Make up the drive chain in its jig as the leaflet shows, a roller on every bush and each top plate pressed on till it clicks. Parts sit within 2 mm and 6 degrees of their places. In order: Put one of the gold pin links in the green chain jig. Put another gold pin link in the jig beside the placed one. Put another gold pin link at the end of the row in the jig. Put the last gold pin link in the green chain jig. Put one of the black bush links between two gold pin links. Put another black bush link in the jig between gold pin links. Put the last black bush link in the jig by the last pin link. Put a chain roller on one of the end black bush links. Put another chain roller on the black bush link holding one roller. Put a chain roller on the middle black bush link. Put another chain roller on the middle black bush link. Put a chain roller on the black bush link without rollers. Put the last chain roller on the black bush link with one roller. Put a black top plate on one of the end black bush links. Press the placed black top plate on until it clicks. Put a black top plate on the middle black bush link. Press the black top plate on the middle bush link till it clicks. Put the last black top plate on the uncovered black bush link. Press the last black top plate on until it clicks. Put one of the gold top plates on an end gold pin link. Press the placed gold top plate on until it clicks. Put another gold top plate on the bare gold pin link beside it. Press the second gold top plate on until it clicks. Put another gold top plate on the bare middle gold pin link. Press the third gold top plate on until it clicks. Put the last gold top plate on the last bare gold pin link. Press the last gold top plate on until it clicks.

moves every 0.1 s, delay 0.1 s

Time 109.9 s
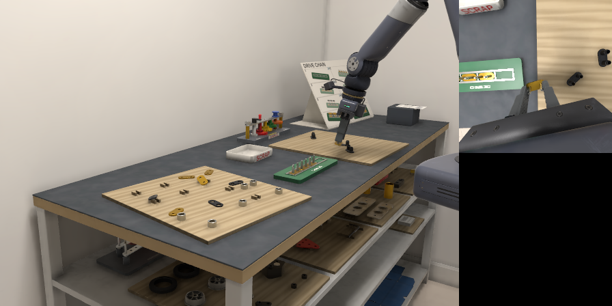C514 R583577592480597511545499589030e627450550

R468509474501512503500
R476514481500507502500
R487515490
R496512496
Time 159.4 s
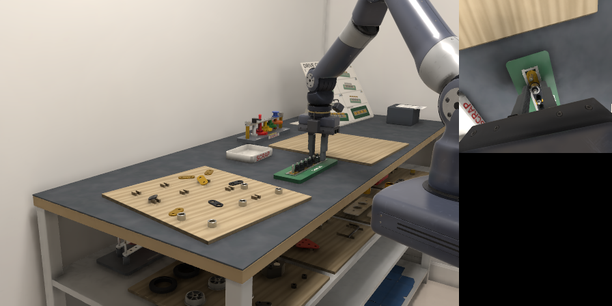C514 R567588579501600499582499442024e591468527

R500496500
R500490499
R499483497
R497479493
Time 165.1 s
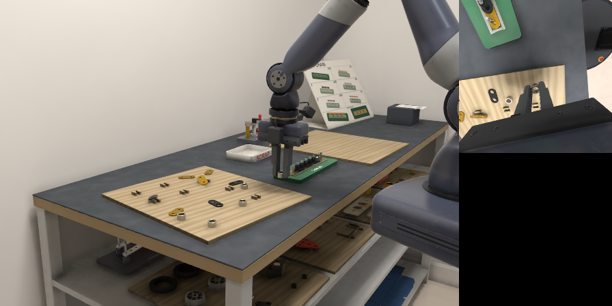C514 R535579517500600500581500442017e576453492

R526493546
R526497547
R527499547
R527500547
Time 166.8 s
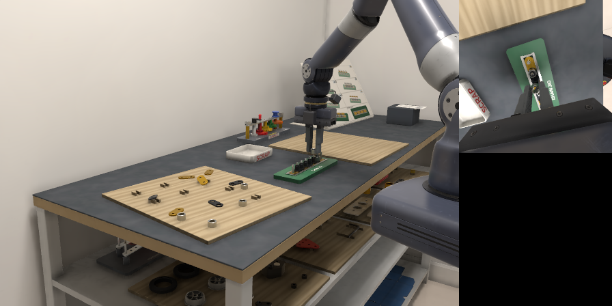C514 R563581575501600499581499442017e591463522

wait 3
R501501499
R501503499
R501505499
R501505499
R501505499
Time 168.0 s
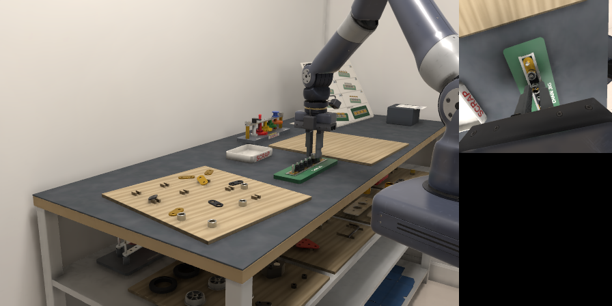C514 R564584574501600499581499442017e590465523

R500505499
R501504499
R501502499
hold
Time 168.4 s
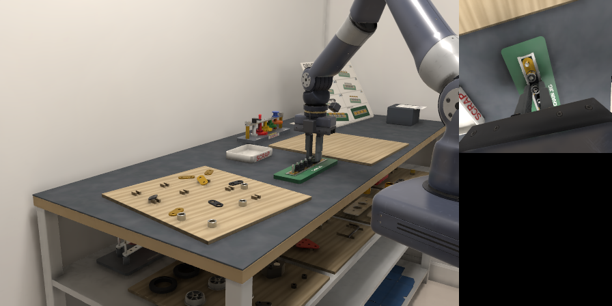C514 R564587574501600499581499442017e589466525

hold
R501500500500500500510
R501500500500500500507
hold
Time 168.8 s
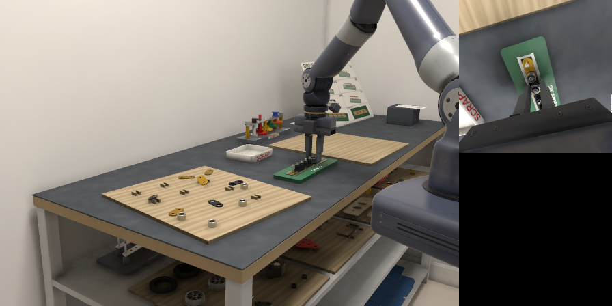C514 R564587574501600499581498442024e589466525

R500494499
R500487499
R497482496
R492479491500500500506
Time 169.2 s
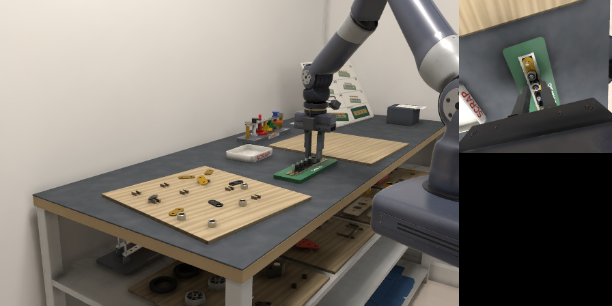C514 R563584574501600499581498442024e590465524

R481483480
R469489469
R462494463
R460497461500500501500
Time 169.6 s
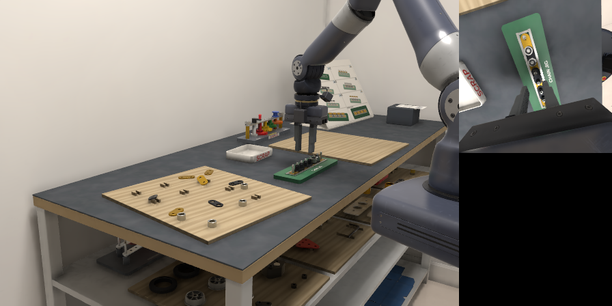C514 R554578564502600500581498442030e587460516

R460499461
R460500461
R460500460500500501500
R460499460
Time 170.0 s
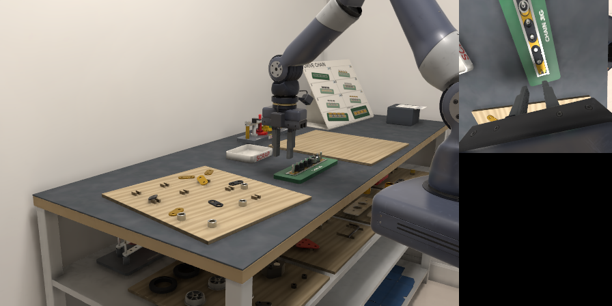C514 R536577546501600500581499442030e579458507

R461500461
R461501461
R464504465
R471508471
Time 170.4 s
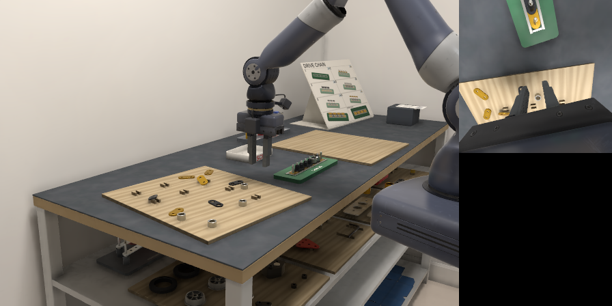C514 R520578529501600500581499442030e570459498

R481511480
R490511490
R497507497
R501503499500500501500
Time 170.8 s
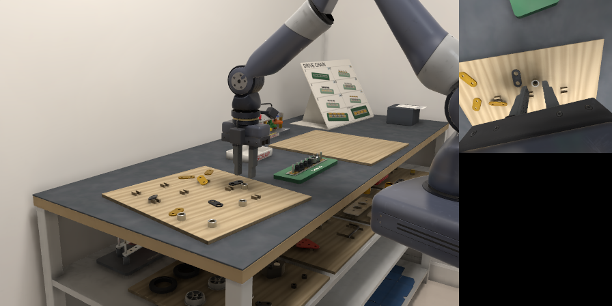C514 R512583521501600500581499442030e564462495

hold
hold
hold
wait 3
R501504500
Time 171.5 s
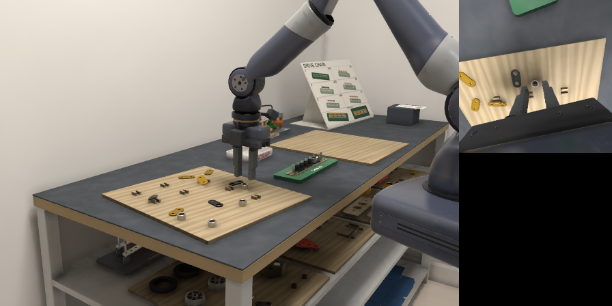C514 R512583521500600500581500442030e563463495

R500509500
R500512501
R501512500
R501509500
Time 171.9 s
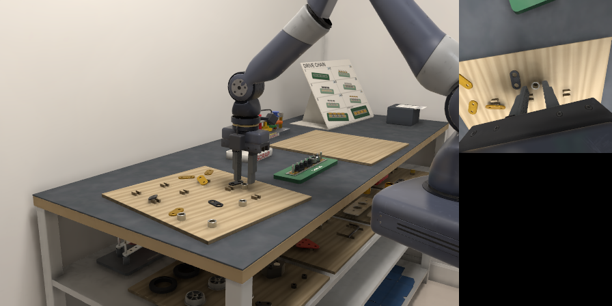C514 R512587521500600500581500442030e562465496

R501505500
R501502500
hold
R501499500500500500470
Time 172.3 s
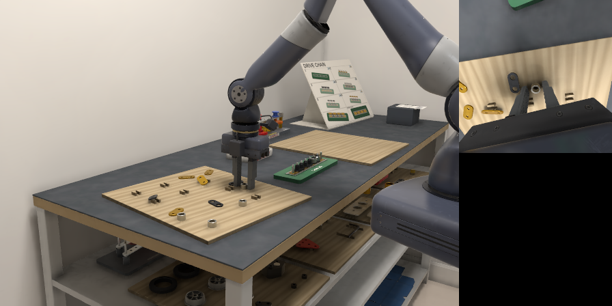C514 R512590522500600500581500442030e560466497

hold
hold
hold
hold
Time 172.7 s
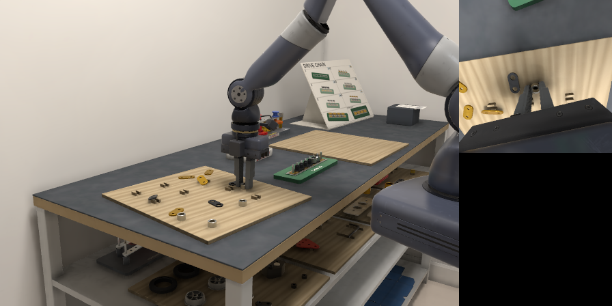C514 R512590522500600500581500442017e560466497

hold
R501493500
R502485500
R506476504
R512471510
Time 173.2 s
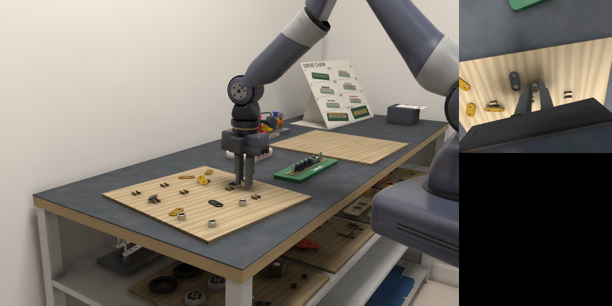C514 R512587522500600500581500442017e562465496

R523476520
R533484530
R538492535
R540497536
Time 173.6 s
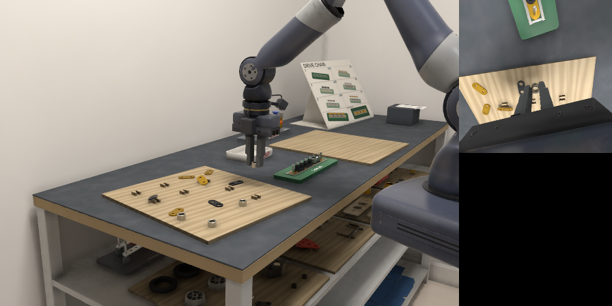C514 R521577530500600500581500442017e571459498

R540499536500500499500
R540499536
R540499536
R540500536500500499500
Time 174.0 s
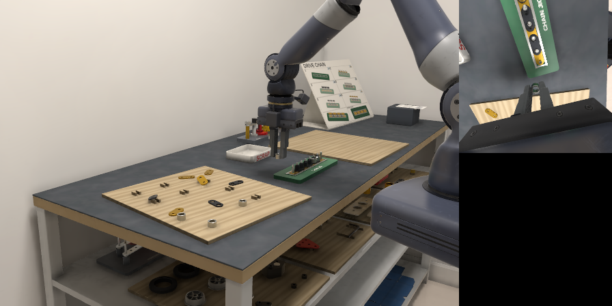C514 R537576547500600499581499442017e579457506

R539501536
R537501533
R532503528
R525506522
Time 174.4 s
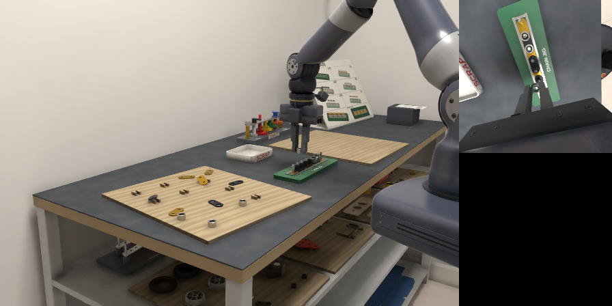C514 R555577564501600499581499442017e588459516

R515508513
R506508505
R502505501
hold
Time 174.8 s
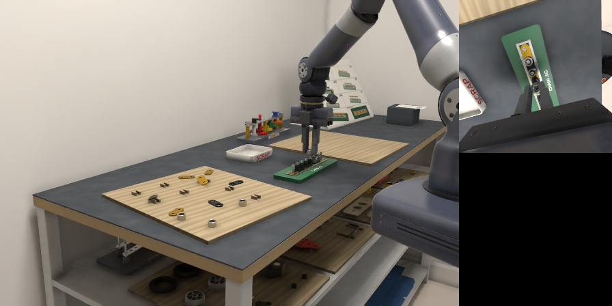C514 R560580569501600499581499442017e589461519

hold
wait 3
R500499498
hold
hold
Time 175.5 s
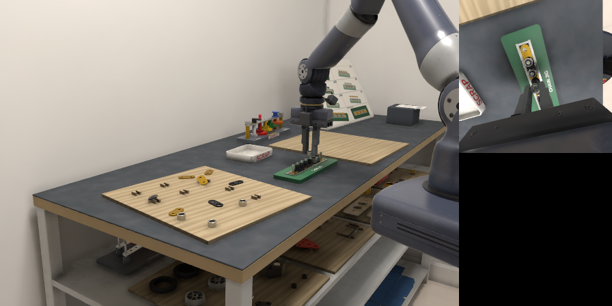C514 R560581569501600499581499442017e589461519

hold
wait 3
R501501500
R501503501500500499500
R501505501
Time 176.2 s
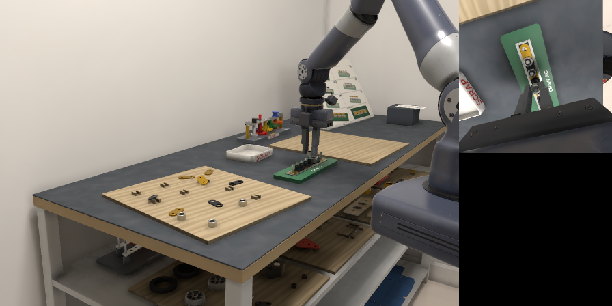C514 R560581569501600499581498442017e589461519

R501505500
R501505499
R501505499
R501505499
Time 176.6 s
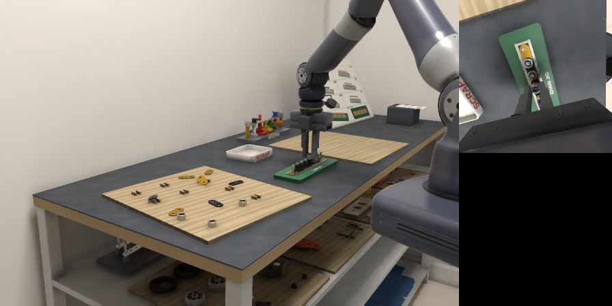C514 R560584570502600499581498442017e588463521

R501505499
R501505499
R501505500
R501505500
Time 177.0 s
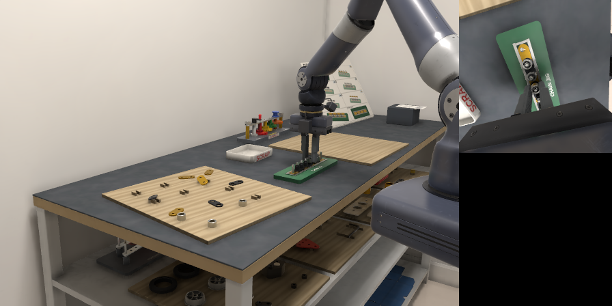C514 R560586569502600499581498442017e587464522

hold
hold
hold
R500500499500500500510
R500500499500500500507
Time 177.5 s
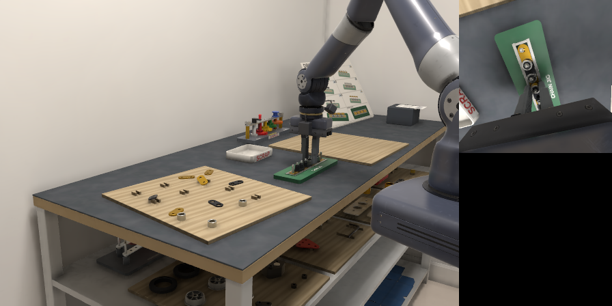C514 R560587570502600499581498442017e587465522

hold
R501499500
R501496500
R501489500
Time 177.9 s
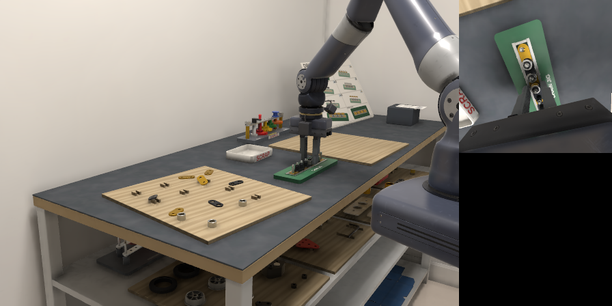C514 R560587569502600499581498442024e587465522

R499483497
R496480492
R489482483500500500506
R480487470
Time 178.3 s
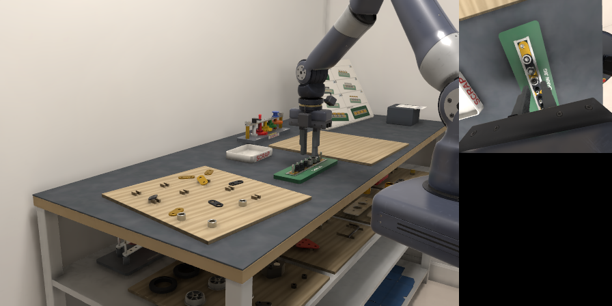C514 R559580567502600499581498442024e588461519

R473493460
R470497456
R470499456500500501500
R470499456
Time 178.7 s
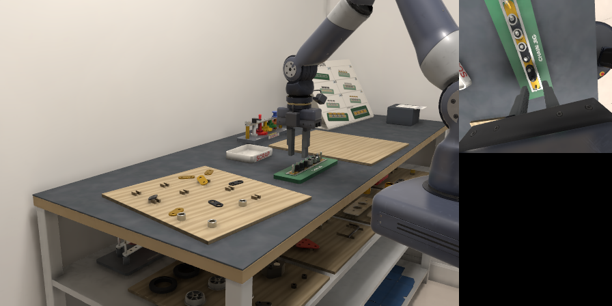C514 R547578550502600500581498442030e584457509

R470499456
R470499456
R470499455500500501500
R470500455
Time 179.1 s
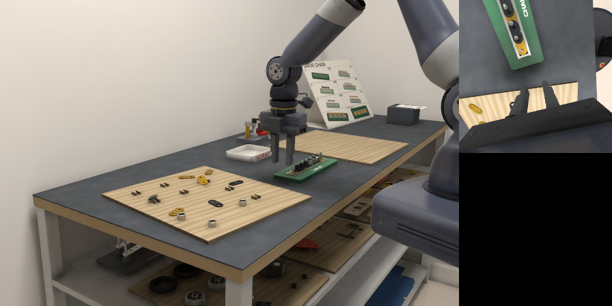C514 R535577530502600500581498442030e578454499

R470500455
R470499456499500501500
R470499457499500502500
R471501457
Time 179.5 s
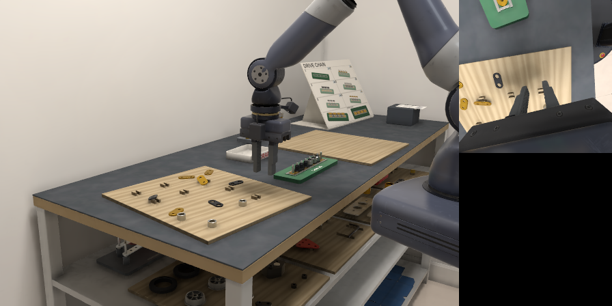C514 R520577508501600500581500442030e570455487

R474504460
R478508467
R485510478
R493511488
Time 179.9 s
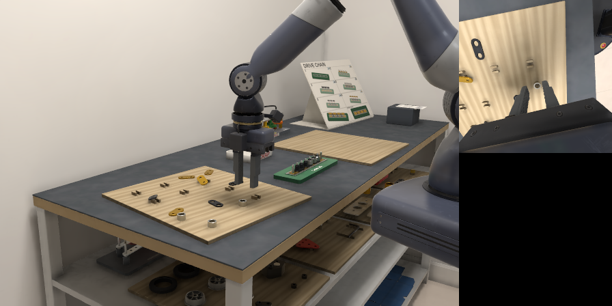C514 R511581493501600500581500442030e564458480

R497507495
R500503499
R501500500
hold
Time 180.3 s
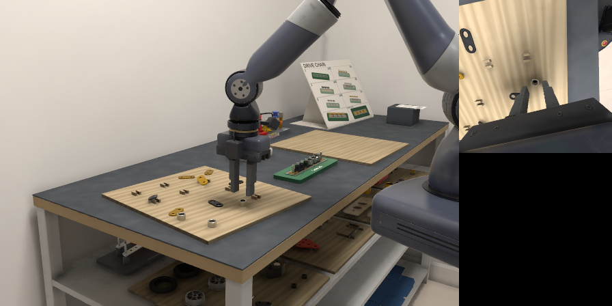C514 R510583492500600500581500442030e562459480

hold
hold
hold
R501499501
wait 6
R502504500
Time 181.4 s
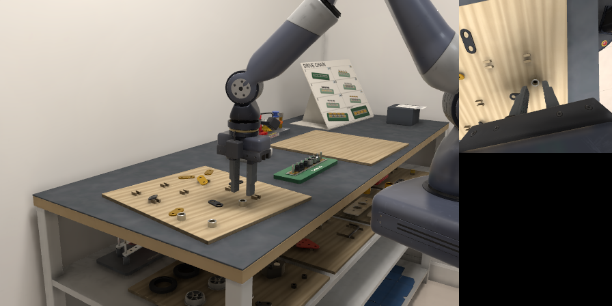C514 R510583492500600500581500442030e562459480

R502510500
R501513501
R501513501
R501509501
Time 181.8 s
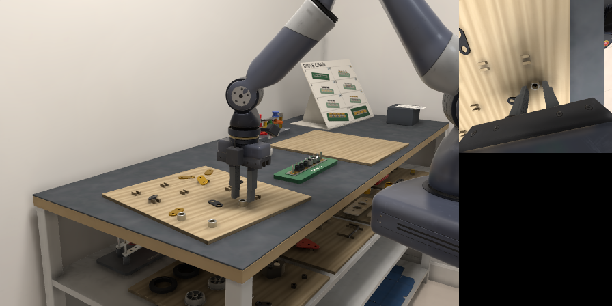C514 R510588492500600500581500442030e559462481

R502505500
R501502500
hold
hold
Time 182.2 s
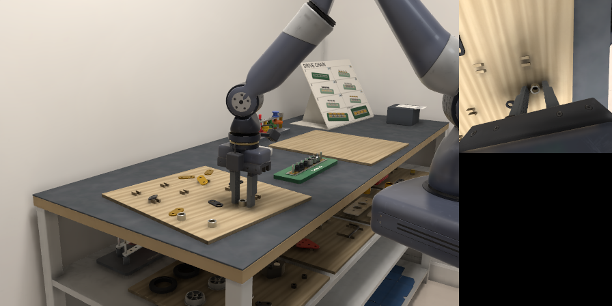C514 R511590493500600500581500442030e558462481

R501499500500500500470
hold
hold
hold
hold
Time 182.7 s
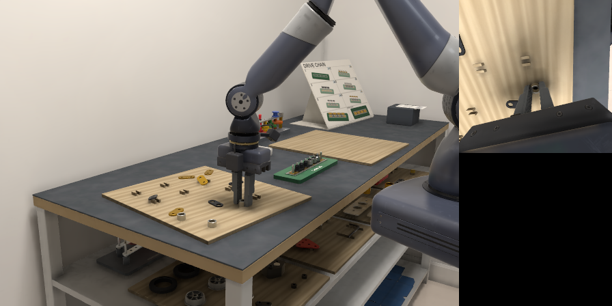C514 R511590493500600500581500442017e558463481

hold
R501492500
R502483501
R506475507
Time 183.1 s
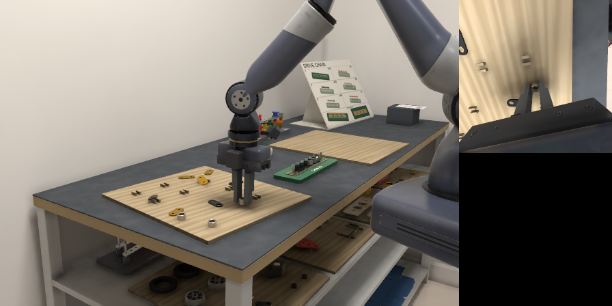C514 R510587493500600500581500442017e559462481

R511471515
R521476528
R528486539
R532494545
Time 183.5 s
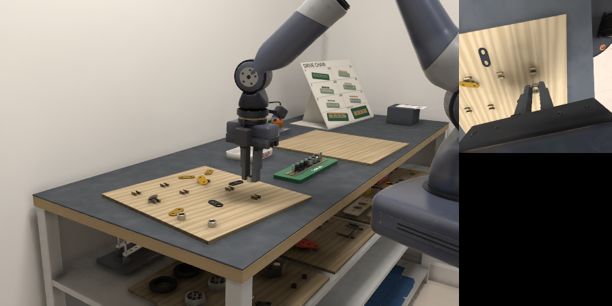C514 R518577504500600499581500442017e570454485

R533498547500500499500
R533500546
R532500546501500499500
R532499547
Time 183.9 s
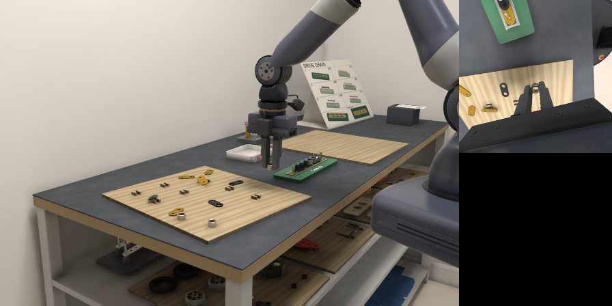C514 R530577522501600499581499442017e575454493

R532499546
R533499546500500499500
R533500546
R532501546
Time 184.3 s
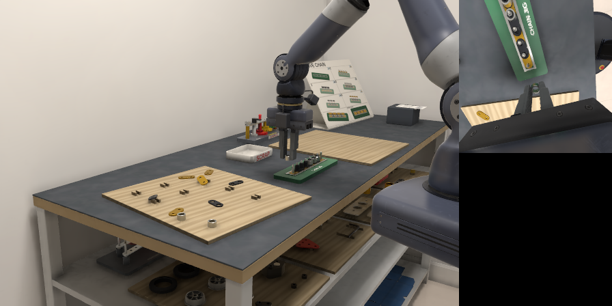C514 R543576543501600499581498442017e581455503

R532501544500500499500
R528503538
R521506529
R513508517
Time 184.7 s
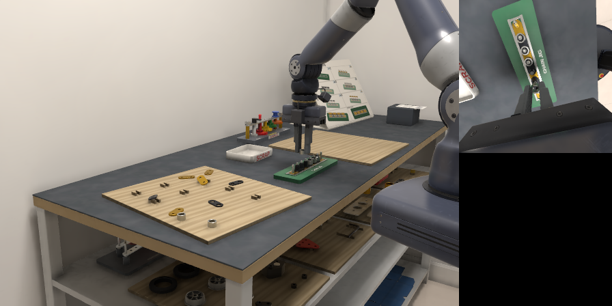C514 R555578562502600498581497442017e587459515

R506508508
R502506502
hold
hold
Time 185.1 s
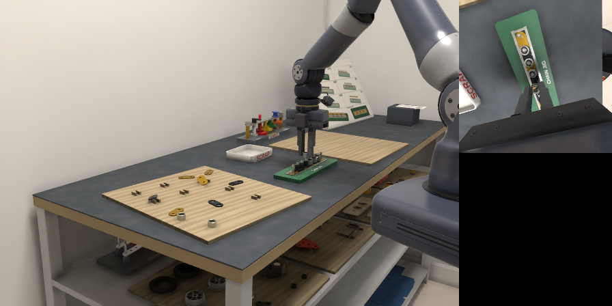C514 R556581565502600498581497442017e587461517

hold
hold
hold
R500499499
hold
hold
R501499499
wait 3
